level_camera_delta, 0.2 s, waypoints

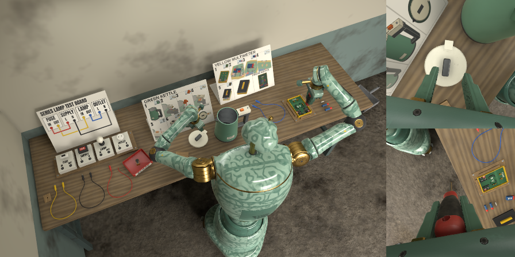R 576 1443 1048, 0 100 0, -14 0 99, 32. L -19 1710 1049, 20 97 16, 67 -2 -74, 40. Base. Camera 1862, -3 85 52, 100 3 0

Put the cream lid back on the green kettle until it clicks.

R500500500500499500468 L494556498503492497500 B500500501
